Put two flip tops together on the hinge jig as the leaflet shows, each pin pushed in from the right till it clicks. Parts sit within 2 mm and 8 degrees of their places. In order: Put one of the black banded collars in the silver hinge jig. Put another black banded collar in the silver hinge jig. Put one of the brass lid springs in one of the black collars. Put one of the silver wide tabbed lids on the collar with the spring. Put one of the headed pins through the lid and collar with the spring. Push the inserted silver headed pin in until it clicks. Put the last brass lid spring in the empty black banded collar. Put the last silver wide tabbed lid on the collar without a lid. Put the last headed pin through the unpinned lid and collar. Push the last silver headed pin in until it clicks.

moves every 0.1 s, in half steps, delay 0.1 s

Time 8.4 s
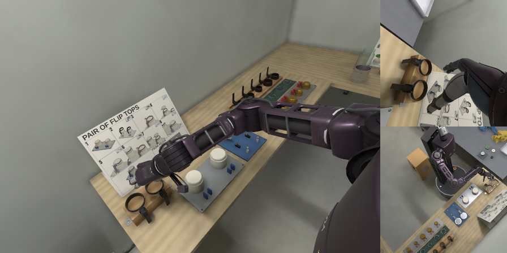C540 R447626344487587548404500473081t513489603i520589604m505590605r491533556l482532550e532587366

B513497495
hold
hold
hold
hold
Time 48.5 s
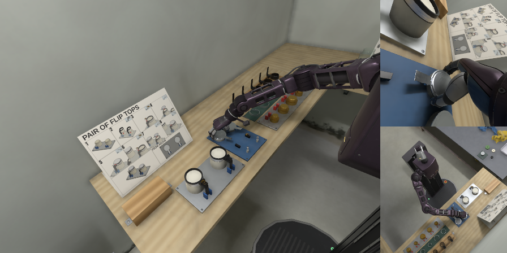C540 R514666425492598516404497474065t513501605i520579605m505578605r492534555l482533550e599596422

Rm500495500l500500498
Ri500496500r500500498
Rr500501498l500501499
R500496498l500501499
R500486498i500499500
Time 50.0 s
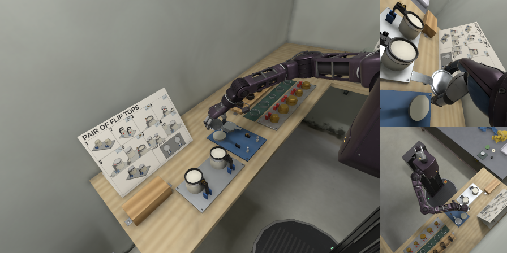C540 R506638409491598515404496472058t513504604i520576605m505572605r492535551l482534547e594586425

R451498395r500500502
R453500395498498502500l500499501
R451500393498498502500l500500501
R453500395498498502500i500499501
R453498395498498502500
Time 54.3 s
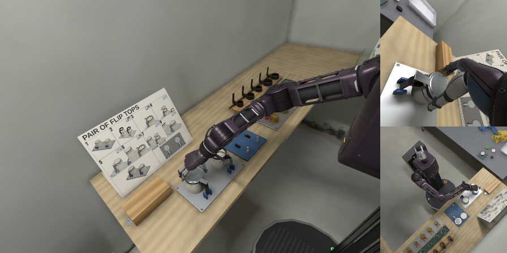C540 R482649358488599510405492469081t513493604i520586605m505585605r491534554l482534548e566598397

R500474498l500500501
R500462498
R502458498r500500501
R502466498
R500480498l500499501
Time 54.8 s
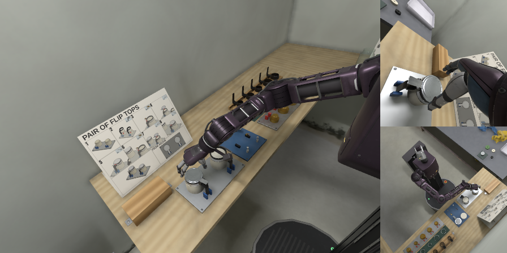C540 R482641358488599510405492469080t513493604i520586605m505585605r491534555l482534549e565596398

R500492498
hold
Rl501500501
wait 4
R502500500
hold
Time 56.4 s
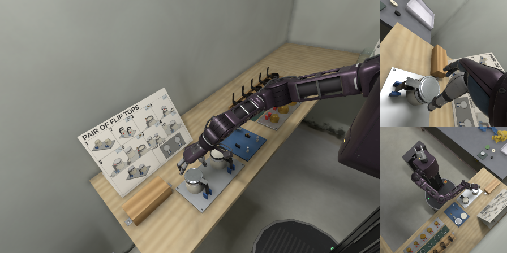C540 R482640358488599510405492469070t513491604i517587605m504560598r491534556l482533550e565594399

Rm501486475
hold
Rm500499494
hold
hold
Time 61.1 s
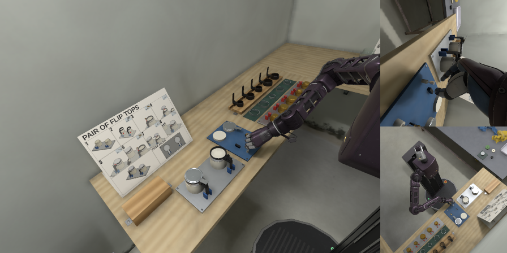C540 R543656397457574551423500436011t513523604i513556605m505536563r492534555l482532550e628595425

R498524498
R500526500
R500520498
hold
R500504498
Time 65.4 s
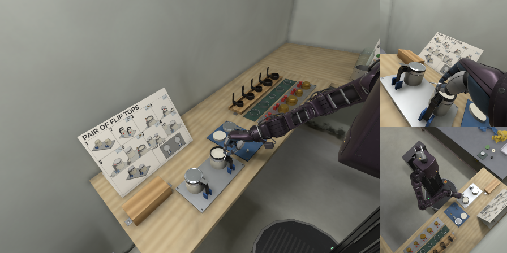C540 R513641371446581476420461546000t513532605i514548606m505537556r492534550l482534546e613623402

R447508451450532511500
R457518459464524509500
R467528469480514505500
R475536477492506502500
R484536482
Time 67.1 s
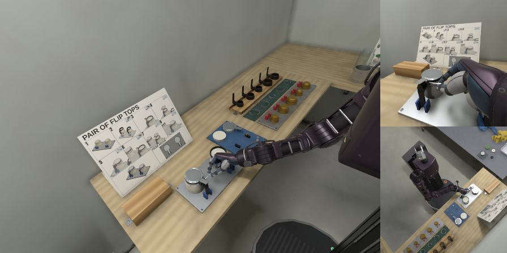C540 R498649358435567464435476572000t513532605i514548606m505537556r492534550l482534546e605633379

R494500492e490498502
R496500494
hold
R498500498
hold
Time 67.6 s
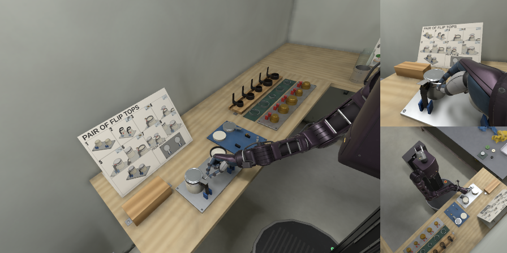C540 R497649357435567464435476572000t513532605i514548606m505537556r492534550l482534546e604633380

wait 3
R498500496
R496500494
R496500494
R496500494
hold
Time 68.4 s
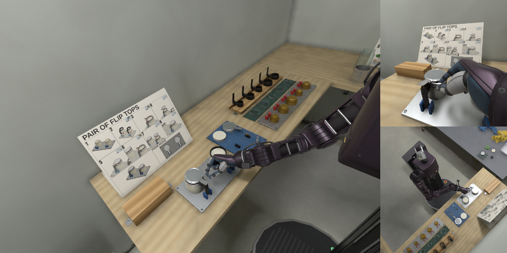C540 R497649356435567464435476572000t513532605i514548606m505537556r492534550l482534546e603633379

hold
hold
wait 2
Rt501503499i500496499
Rt501500500i500499500
Rt500498500i500502500
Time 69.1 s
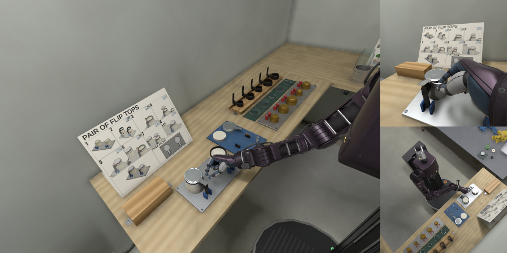C540 R496649356435567464435476572000t513531605i513549606m505537556r492534550l482534546e603633379

Rt500496500i500504500
Rt500496500i500505500
Rt500496500i500503500m500500501r500500501l500500501
Rm500499503r500500502
Rt500499500r500500503
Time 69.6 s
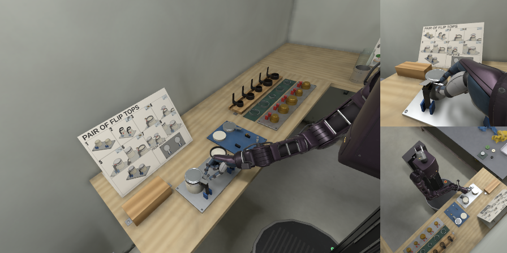C540 R496649356435567464435476572007t513526605i514553606m505536557r492534551l482534547e603633379

R504500504i499499500m500499503l500500501
R512500512m500500502r500500502l500500501
R518502513m500500502r500500502l500500501
R522504507l500500501
R518504497m500501501l500500501
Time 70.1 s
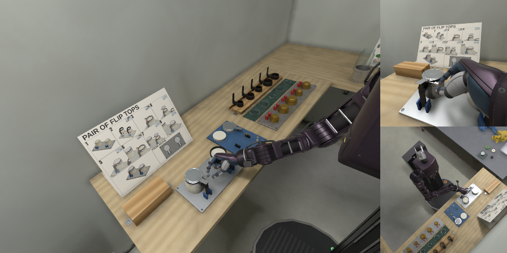C540 R500649358435567464435476572006t513526605i513553606m505535561r492534555l482534548e607633380

R510504490m500501501
R502504486m500501501
R496502486l501500501
R494498488m500500501l501499501
R494498488
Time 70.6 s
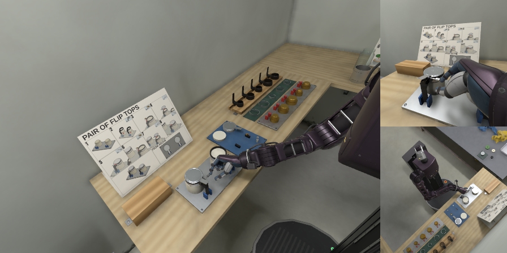C540 R501650356435567464435476572007t513526605i513552606m505537562r492534555l482533549e607634378

R494498488i500500499
R490500486
R486500486
R484500482
R483502480
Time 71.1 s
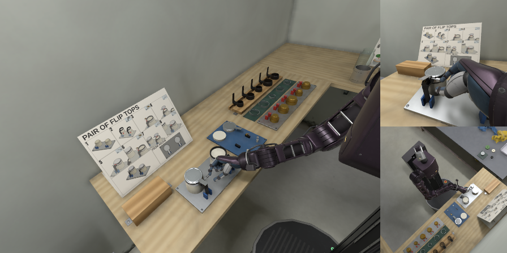C540 R499649354435567464436476573007t513526605i513553605m505536563r492534555l482533550e605634376

R486502484
R484502482
R481502481500498500500
R481502481i500500501
hold
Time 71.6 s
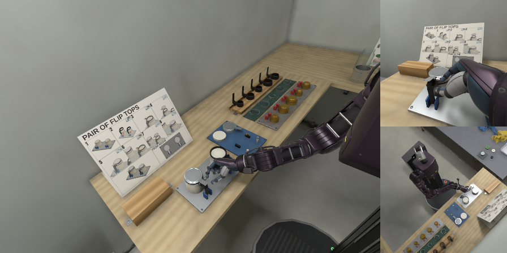C540 R497649352435567465436476573007t513526605i513552605m505536563r492534555l482533550e603634374

R490502486
hold
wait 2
R496502492e500496510
R502502500e507496518
R508502508
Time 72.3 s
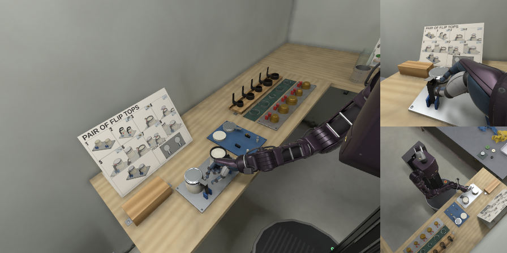C540 R498649352435567465436476573007t513526605i513553606m505536563r492534555l482533550e604634375

R514498512
R522490513
R524484511
R516486508
hold
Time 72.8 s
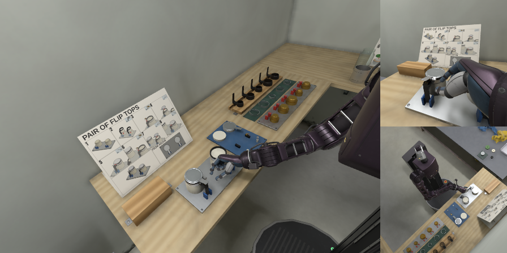C540 R502647355435567464435476572007t513526605i513553606m505536563r492534555l482533550e608634379

R500498500
hold
hold
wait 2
R508492512512492498500t500498500i500502500
R517484524524484495500
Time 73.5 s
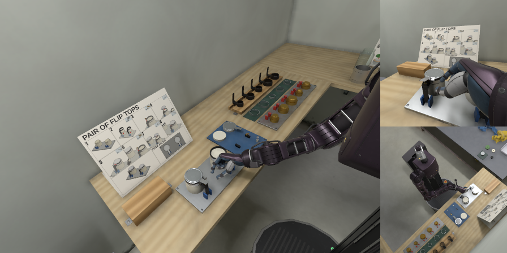C540 R503647355435567464435476572007t513526605i513553606m505536563r492534555l482533550e608634379

R521482531528480495500
R523482531530478495500
R523482531530478495500
R523484531530478495500e508460570
R523486533530478495500e508456568
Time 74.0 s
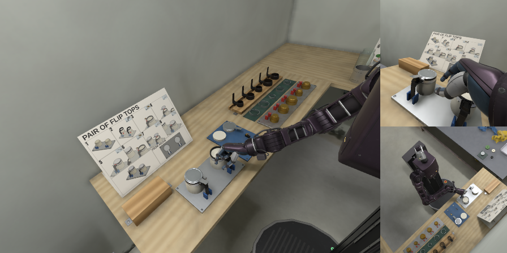C540 R508642363443577472424463553010t513524605i513555606m505536563r492534555l482533550e611627395

R523490531530480493500e510456560
R523492531532480493500
R523494529530478495500
R523498529530478495500
R523500531530478495500
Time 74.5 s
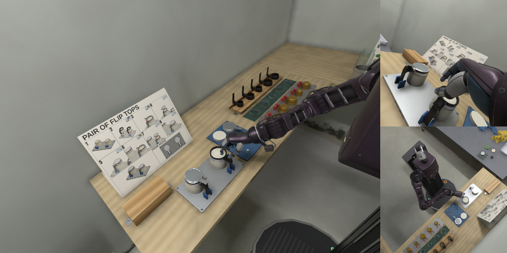C540 R515640373452586486413455522010t513524605i513555606m505536563r492534555l482533550e614614412

R521500531530478493500
R523502531530478493500
R523502529530480495500
R523502529530480495500
R523502529530478495500
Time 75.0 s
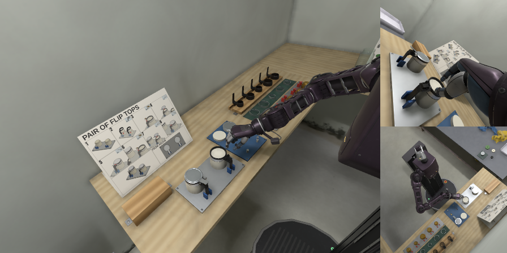C540 R521641381456590500410457496010t513524605i513555606m505536563r492534555l482533550e617605420

R525502529532478495500
R525502529530480493500
R523502529530480493500
R523502531530478495500
R523504531530478495500e513456520
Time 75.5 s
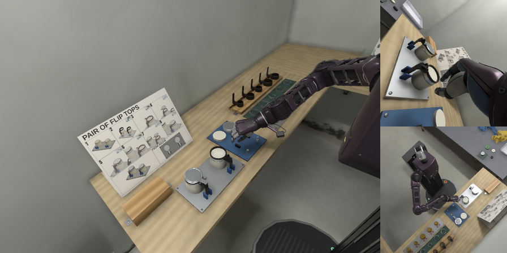C540 R528641391459589519412467465010t513524605i513555606m505536563r492534555l482533550e622593427

R525504529530478493500
R525504529530480493500
R523506529530480495500
R523508527530478495500
R523510527530478495500
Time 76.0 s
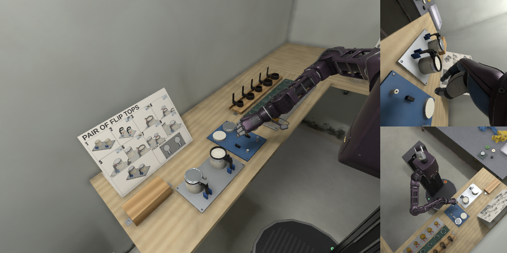C540 R535643400457583535421484441010t513524605i513555606m505536563r492534555l482533550e625583430

R525512529530480493500
R529520535524486495500
R531530543516490498500
R535544549
R537554551
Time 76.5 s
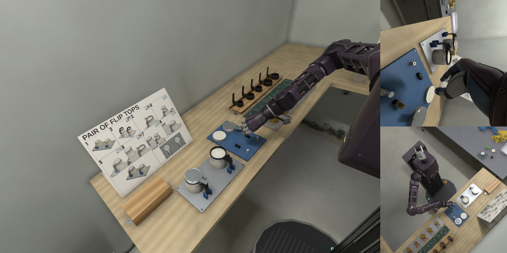C540 R542648411454577545430500429010t513524605i513555606m505536563r492534555l482533550e631580430

R533554545
R527544535
R515526520
R506510506
hold
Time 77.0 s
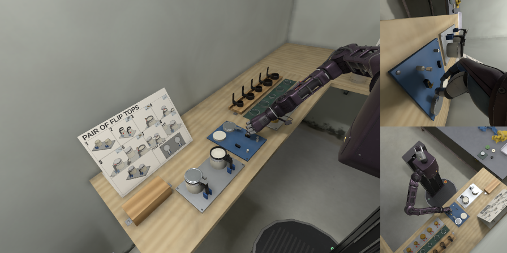C540 R549659420454577545430500429010t513524605i513555606m505536563r492534555l482533550e636584428

hold
R498498498
hold
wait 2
R500512500
R500526500502498498500
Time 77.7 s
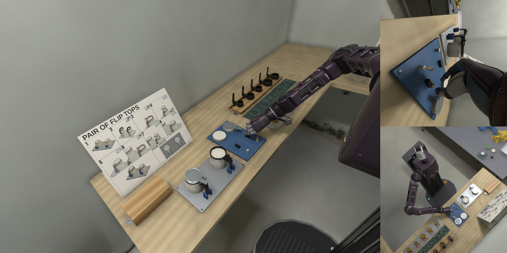C540 R549660420454577545430500429010t513524605i513555606m505536563r492534555l482533550e636585428

R500526500
R500518500
R500510498
R500504498
R500502498
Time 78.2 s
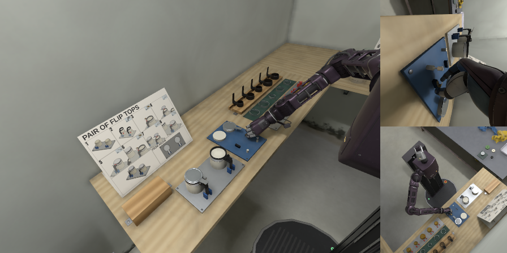C540 R549664421454577545430501428010t513524605i513555606m505536563r492534555l482533550e635588427

hold
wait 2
Rt500507500i501494500
hold
Rt500507500i501493500
Rt500505499i500495499m500500499
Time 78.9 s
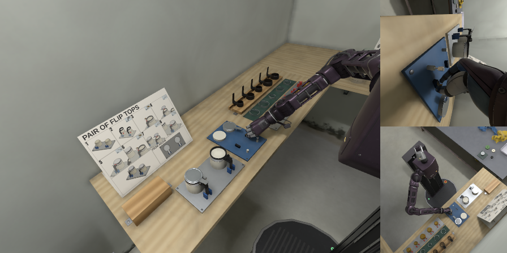C540 R549665421455577545430501428000t513530605i514549606m505536563r492534555l482533550e635588427

Rt500504499i500495499m500500498r500500499l500500499
Rt500501500i500499500m499500500r500500501l500500501
Rt500501500m500500501l500500501
hold
Ri500499499
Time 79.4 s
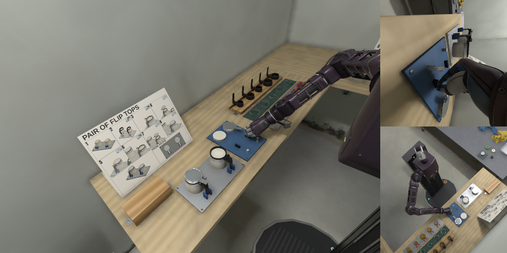C540 R549664421455577545430501428000t513531605i514548606m505536562r492534556l482533550e635588427

hold
Rt500502499
hold
hold
Ri500498499
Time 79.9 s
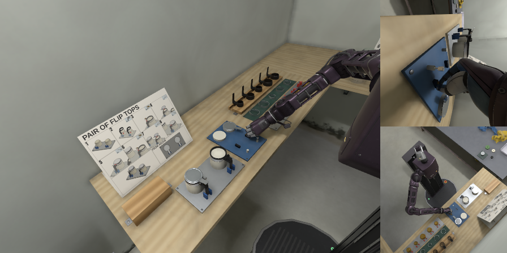C540 R549665421455577545430501428000t513532604i514548605m505537563r492534556l482533550e635588427

hold
R498496498i500498500
R500488498t500503499i500498499m500500499r500500499l500500499
R500478498m500500498r500500498
R498470496i500497499l500500498
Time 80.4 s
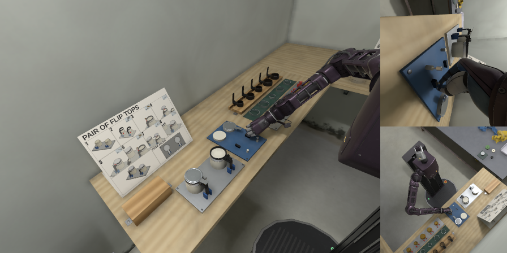C540 R549662421455577545430501428000t513532604i514547605m505537562r492534555l482533550e635586428

R494458492m500500498r500500498
R492440488
R485424478
R475420463498500498500
R462432443494500496500e458458515
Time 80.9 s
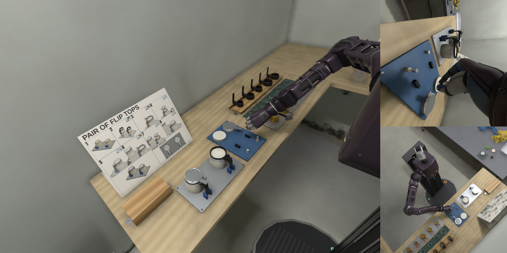C540 R547648417455577545430501429000t513532604i514547605m505537560r492534553l482533548e635578430

R450460427490500494500e432480512
R442480418486502492500
R442492416486502490500
R442494412486502492500
R442496412486502492500
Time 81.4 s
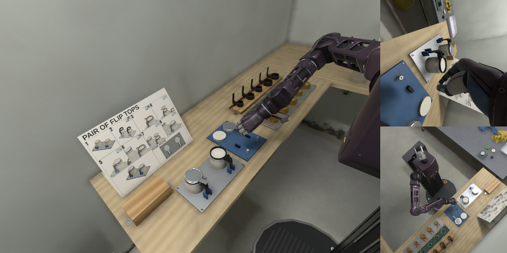C540 R532640395461585536429497430000t513532604i514547605m505537560r492534553l482533548e613575432

R444496416488502492500
R444496418488500492500e409510477
R452500431490500494500e425510476
R465510449492500496500e447514479
R481514469494502498500
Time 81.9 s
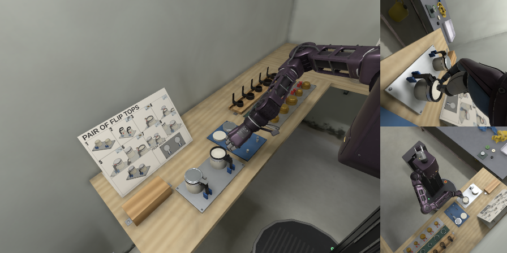C540 R520641377467590529428495431000t513532604i514547605m505537560r492534553l482533548e595577428

R492510484
hold
hold
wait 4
R500508498
R502516496
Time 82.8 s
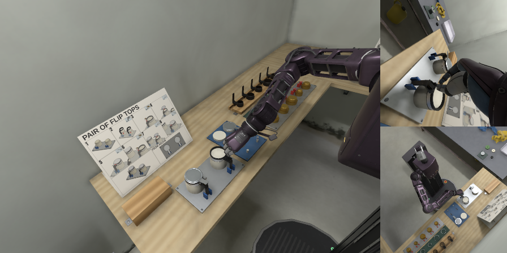C540 R518643375467590527428494431000t513532604i514547605m505537560r492534553l482533548e591580425

R502518496
R500516498502500500500
R500514498
R500508498
R498504498
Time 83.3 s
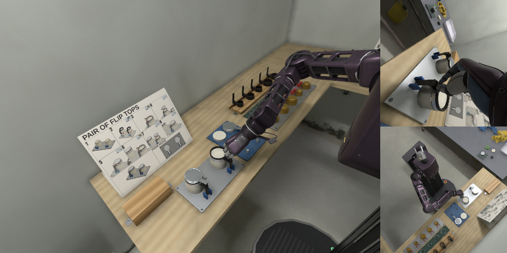C540 R519647374467590528428495431000t513532604i514547605m505537560r492534553l482533548e591583425

R496500500
hold
hold
hold
Rt500501500i500499500
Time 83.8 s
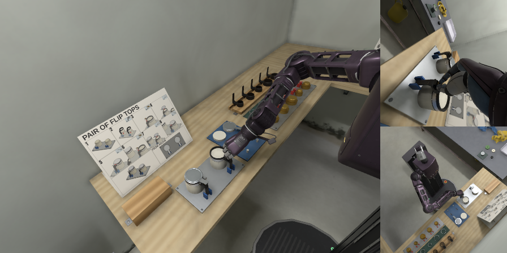C540 R518647375467590528428495431000t513532604i514547605m505537560r492534553l482533548e591583424

Rt500499500i500499500
Rt500498500i500502500
Rt500496500i500504500
Rt500496500i499505500
hold
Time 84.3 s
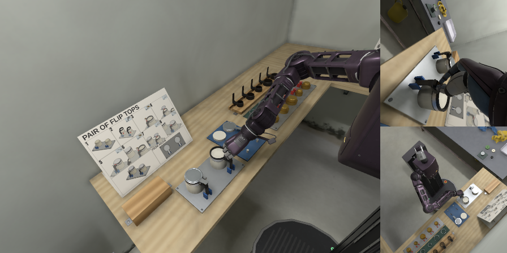C540 R518647375467590528428495431001t513529604i513550605m505537560r492534553l482533548e591583424

Rt500498500m500500501r500500501l500500501
Rt500498500m500500502
R500496498i500501500r500500502
R500490498l501500501
R500482498m500500501
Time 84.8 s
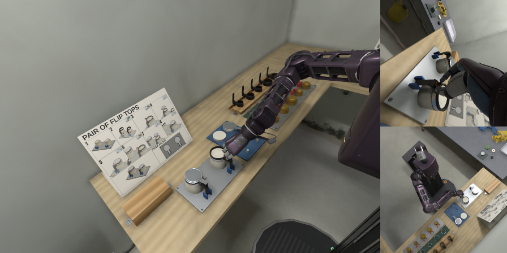C540 R518646375467590528428495431006t513526604i513552605m506537562r492534555l482533549e591583425

R500474496
R500474496
R500484498
R500494498500500498500
R500498498
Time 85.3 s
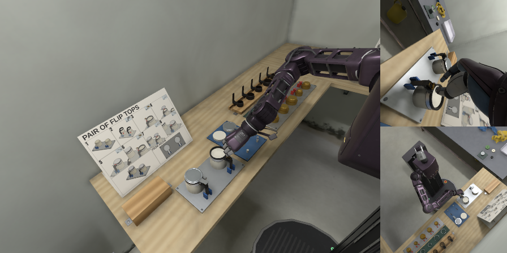C540 R518642375468590528428495431007t513526604i513553605m506537562r492534555l483533550e591579426

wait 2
Rt500499500i500502500
Rt500491502i500511502m499501510
Rt500479502i502523502m498509527
Rt500470499i504529499m498532539
Rt500473497i505525497m500549531
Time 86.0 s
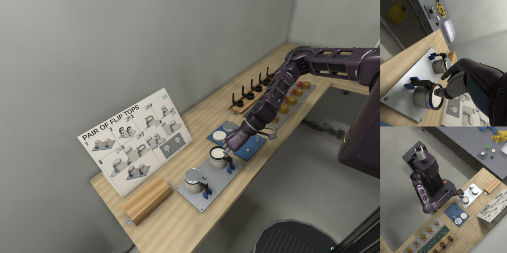C540 R518642375468591528428495431031t513512607i514570608m504540582r492534555l483533550e590579426

Ri505514497m502539514
Rt500492498m502524502
Rm501510499
Rm500505500
hold
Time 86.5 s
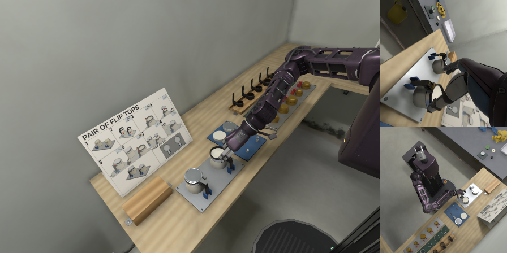C540 R518642375468591528428495431081t512490603i520589604m505589605r492534555l483533550e590579426

hold
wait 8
R503494520t500502501i500498501m500497500
R507490544
R512490568498506498500t500502501
R514492586494514496500e543460521
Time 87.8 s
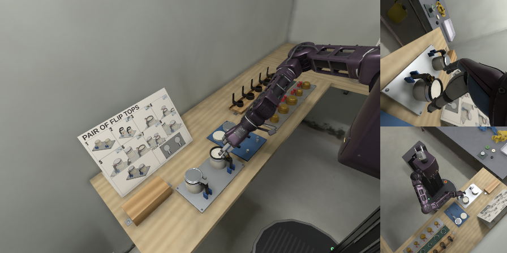C540 R519641381468591528427495432081t512491604i520587605m505587605r492534555l483533550e593577427

R515496596490522494500
R515500602486528492500
R515504602486532490500
R515504602486532490500
R515506600486532490500
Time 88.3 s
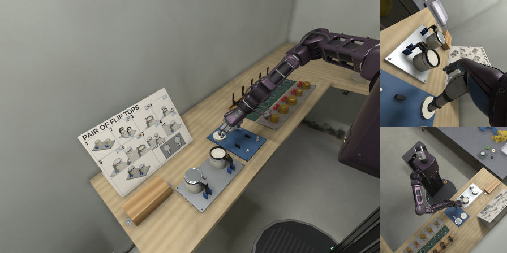C540 R523641407480595523413494451081t513492604i519587605m505587605r492534555l483533550e604568432

R515510598488530490500
R513522592490528492500e496482500
R512536582492522494500e490502498
R510552572494514496500e496534498
R508562560e510570496
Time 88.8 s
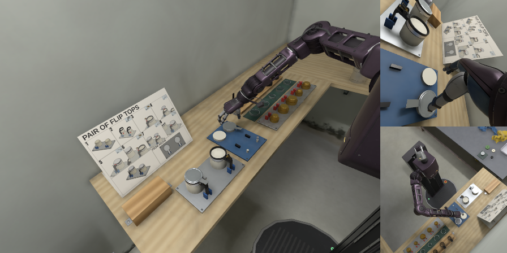C540 R527649433492598516404496474081t513492604i519587605m505587605r492534555l483533550e604565432

R507562544
R509550530
R506532514
R502512504
hold
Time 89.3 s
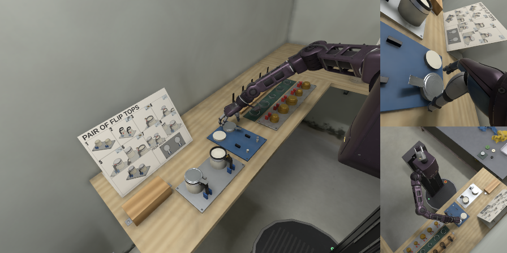C540 R529660441492598516403496474081t513492604i519587605m505587605r492534555l483533550e607579430

hold
hold
hold
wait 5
R500512496
R500526494500498500500
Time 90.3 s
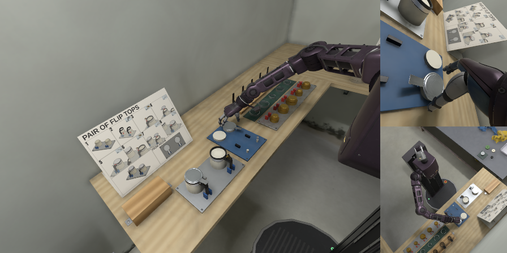C540 R529661441492598516403496474081t513492604i519587605m505587605r492534555l483533550e607580430

R500530496
R500522498
R500512496502500500500
R500506496
hold
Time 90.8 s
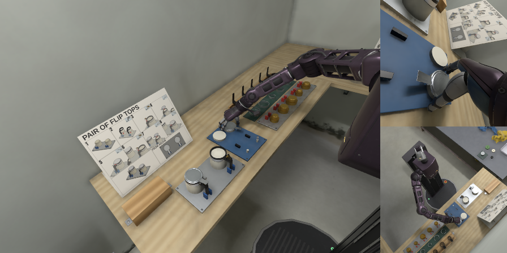C540 R529666440492598516404497473081t513492604i519587605m505587605r492534555l483533550e606585429

hold
hold
Rt500512501i500489500m500488500
hold
Rt500510500i500490500m500490500
Rt500501500i500503500m500502500
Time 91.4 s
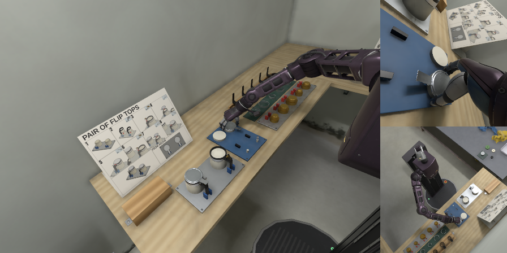C540 R528666440492598516404497473064t513501605i520577605m505577605r492534555l483533550e606585429

R500498498m500502500r500500498l500500498
Rt500505500i500498500m500497500
Rr500500497l500500498
Ri500497500
Rr500500498l500501499
